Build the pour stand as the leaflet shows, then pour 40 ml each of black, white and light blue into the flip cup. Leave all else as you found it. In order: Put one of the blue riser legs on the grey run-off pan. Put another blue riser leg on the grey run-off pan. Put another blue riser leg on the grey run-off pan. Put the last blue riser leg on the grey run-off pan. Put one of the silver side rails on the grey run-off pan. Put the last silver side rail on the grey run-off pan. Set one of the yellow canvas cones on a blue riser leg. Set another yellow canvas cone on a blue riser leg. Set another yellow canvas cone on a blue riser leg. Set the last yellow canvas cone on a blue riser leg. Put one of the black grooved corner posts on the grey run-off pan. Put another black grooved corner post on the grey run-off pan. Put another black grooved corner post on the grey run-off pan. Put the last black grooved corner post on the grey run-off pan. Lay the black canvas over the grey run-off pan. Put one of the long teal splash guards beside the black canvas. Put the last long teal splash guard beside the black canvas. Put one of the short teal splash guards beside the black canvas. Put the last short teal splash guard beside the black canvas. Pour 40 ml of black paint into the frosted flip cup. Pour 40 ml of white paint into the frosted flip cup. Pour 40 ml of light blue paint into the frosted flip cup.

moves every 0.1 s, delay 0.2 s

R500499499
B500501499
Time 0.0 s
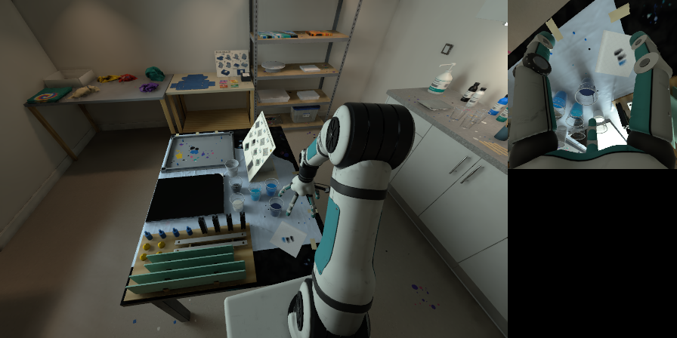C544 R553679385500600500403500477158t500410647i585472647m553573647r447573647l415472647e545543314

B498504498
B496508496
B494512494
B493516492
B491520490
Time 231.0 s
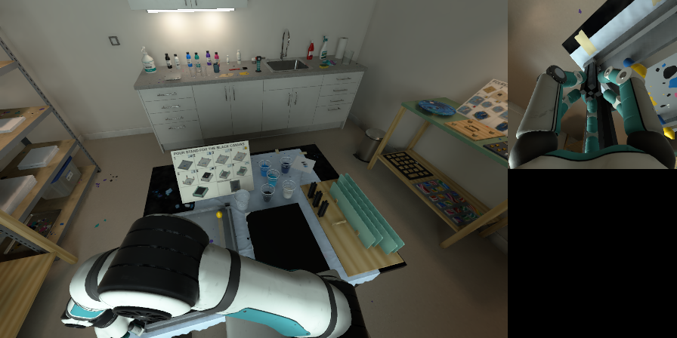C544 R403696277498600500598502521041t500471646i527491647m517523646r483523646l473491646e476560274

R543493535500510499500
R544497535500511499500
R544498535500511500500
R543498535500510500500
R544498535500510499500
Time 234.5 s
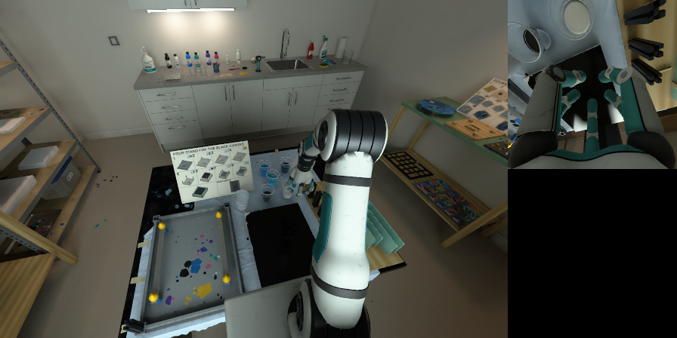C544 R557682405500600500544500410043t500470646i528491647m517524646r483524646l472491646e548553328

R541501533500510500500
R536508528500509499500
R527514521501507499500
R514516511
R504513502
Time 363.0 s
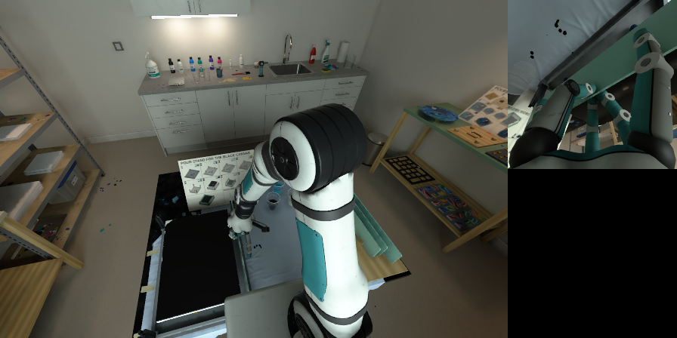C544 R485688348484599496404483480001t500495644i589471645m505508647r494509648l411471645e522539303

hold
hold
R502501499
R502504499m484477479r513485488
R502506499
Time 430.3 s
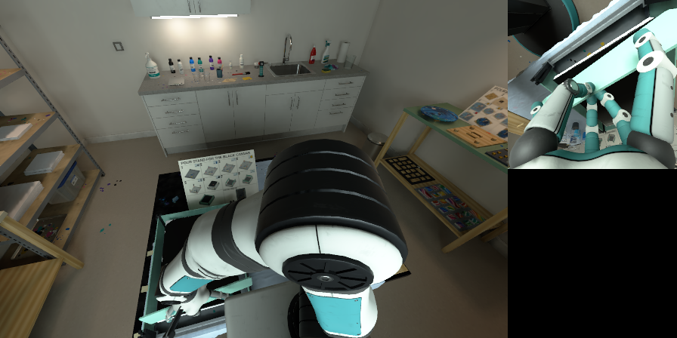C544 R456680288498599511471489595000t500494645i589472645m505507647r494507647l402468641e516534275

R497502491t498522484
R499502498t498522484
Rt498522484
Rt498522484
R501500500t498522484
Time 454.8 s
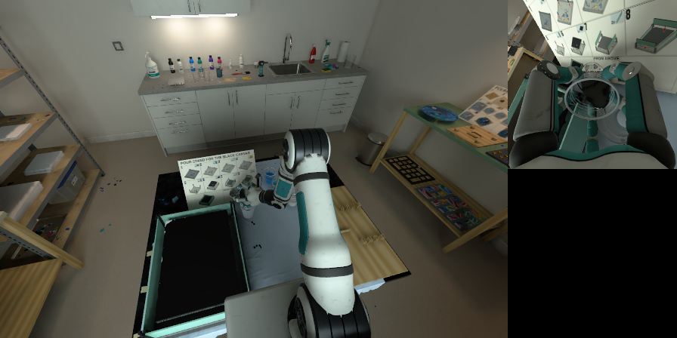C544 R484700411427547549540588474061t500462646i536488646m522531646r477532646l464488646e533574346

R502502499503500505500
R502502498504500505500
R502500498504500505500
R502499498503500505500
R502498498503500505500
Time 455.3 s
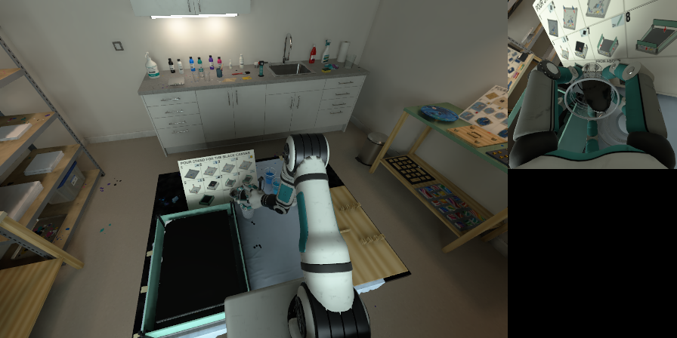C544 R485702410423537552531593479061t500462646i536488646m522531646r477532646l464488646e535580349

R502498498504500505500
R502498499504500505500
R502498499503500505500
R502498498502500503500
hold
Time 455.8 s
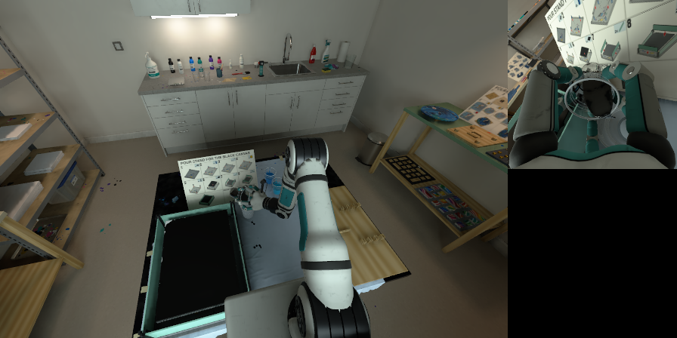C544 R485701410420527554523596485061t500462646i536488646m522531646r477532646l464488646e537585351

hold
hold
hold
hold
hold
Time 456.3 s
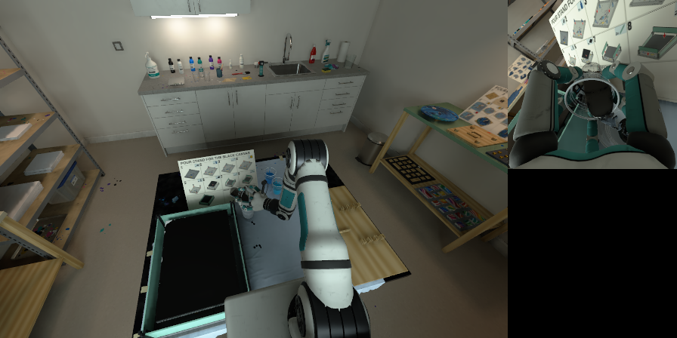C544 R486701410419524554520597487061t500462646i536488646m522531646r477532646l464488646e537586352

hold
hold
hold
hold
hold
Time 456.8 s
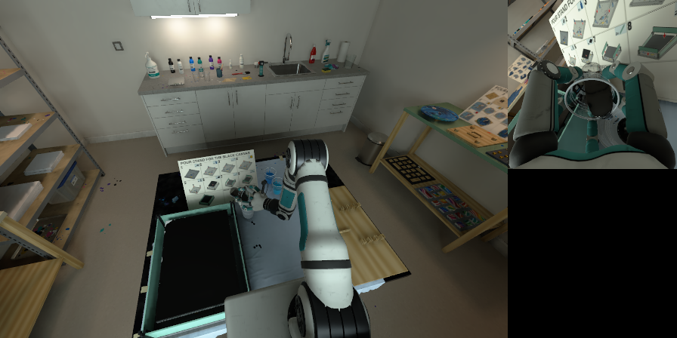C544 R486701410419524554520597487061t500462646i536488646m522531646r477532646l464488646e537586352

hold
R500499499501500501500
R501499499501500502500
R501499499
hold
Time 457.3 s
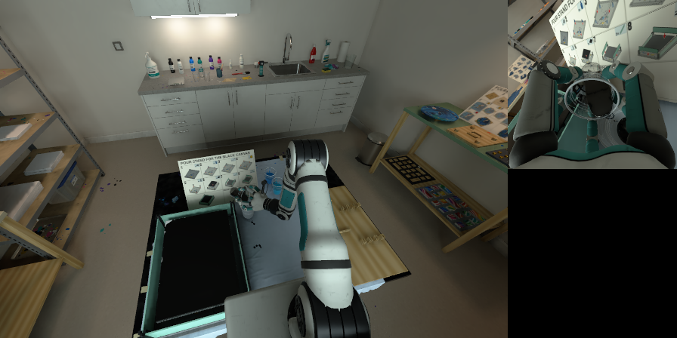C544 R486701410419524554520597487061t500462646i536488646m522531646r477532646l464488646e537587352

hold
hold
hold
hold
hold
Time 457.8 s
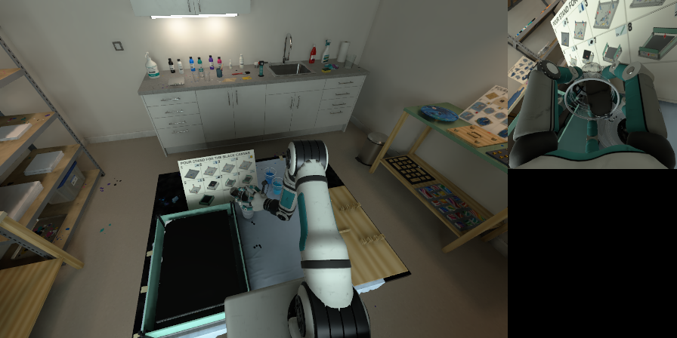C544 R486701409419522554519597487061t500462646i536488646m522531646r477532646l464488646e538587352

hold
hold
hold
hold
R501499499501500501500
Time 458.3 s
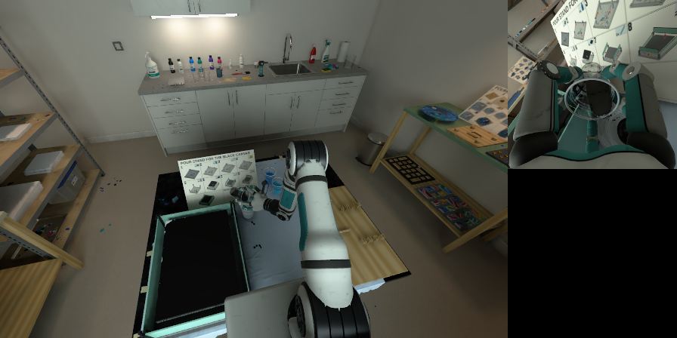C544 R486701409419523554519597487061t500462646i536488646m522531646r477532646l464488646e538587352

R501499499501500502500
hold
hold
hold
hold
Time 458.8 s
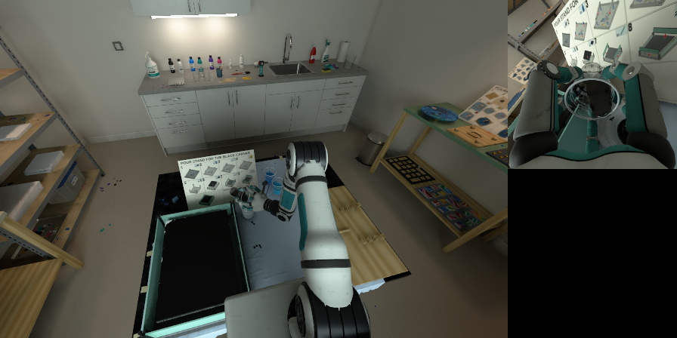C544 R486701409419521554517598488061t500462646i536488646m522531646r477532646l464488646e538588353

hold
hold
hold
hold
hold
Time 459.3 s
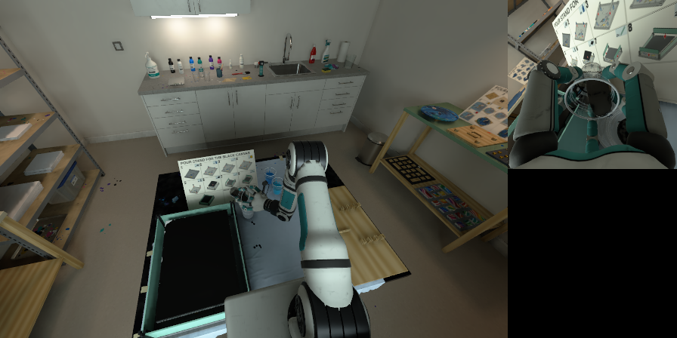C544 R486701409419521554517598488061t500462646i536488646m522531646r477532646l464488646e538588353

hold
hold
hold
hold
hold
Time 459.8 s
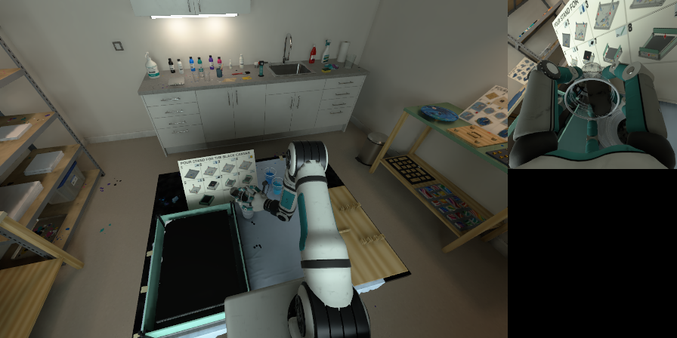C544 R486701409419521554517598488061t500462646i536488646m522531646r477532646l464488646e538588353

R500499499500500499500
R499500500497500494500
R497500502493500489500
R497498502491500487500
R497495501491500487500
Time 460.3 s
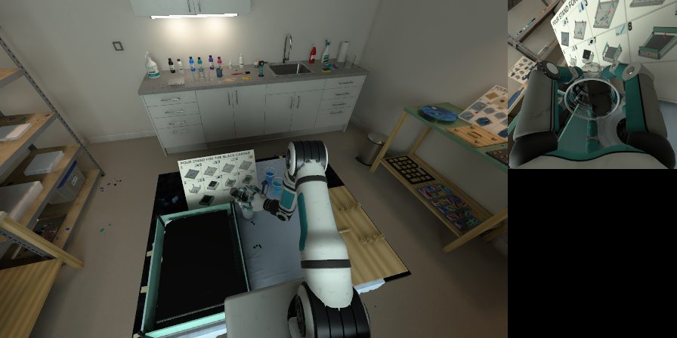C544 R485701409419525554520597486061t500462646i536488646m522531646r477532646l464488646e537586352

R498494501492500488500
R498494501493500490500
R500495500495500493500
R500496500497500496500
hold
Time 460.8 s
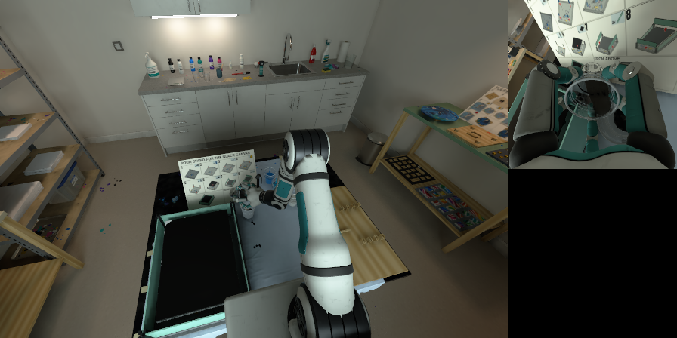C544 R484700411427549548541587473061t500462646i536488646m522531646r477532646l464488646e533574345

hold
R501499499
hold
hold
hold
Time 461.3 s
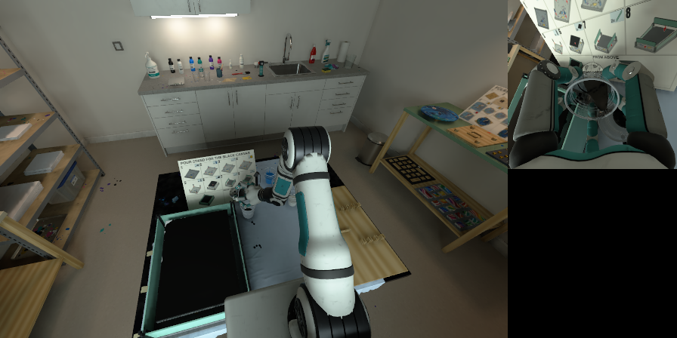C544 R484699411429553547544585470061t500462646i536488646m522531646r477532646l464488646e532572344

hold
hold
hold
hold
hold
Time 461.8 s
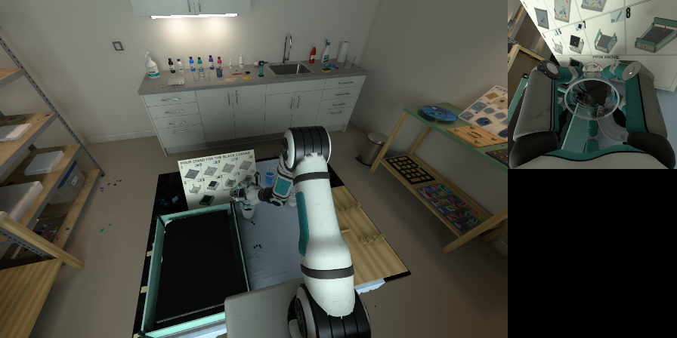C544 R484699411429553547544585470061t500462646i536488646m522531646r477532646l464488646e532572344

hold
hold
hold
hold
hold
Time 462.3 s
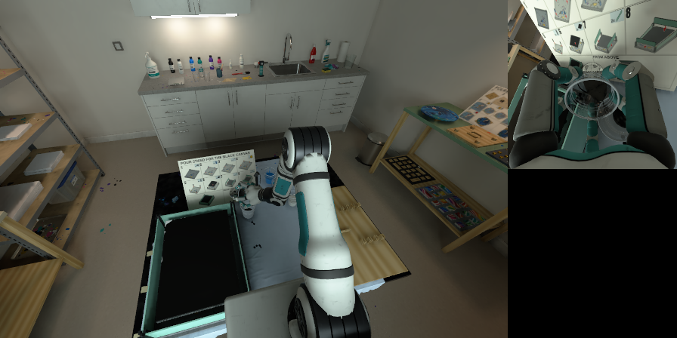C544 R484699411429553547544585470061t500462646i536488646m522531646r477532646l464488646e532572344

hold
hold
hold
hold
hold
